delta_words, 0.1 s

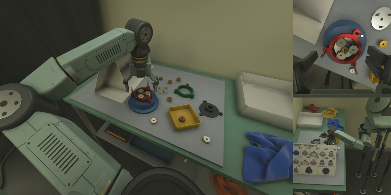R -25 359 412, 0 100 0, 100 0 7, 115. Base. Head 18 45. Camera 459, 0 71 71, 100 0 0

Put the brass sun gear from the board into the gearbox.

R right 5 up 38 away 4 cw 2 B500500500 E500500
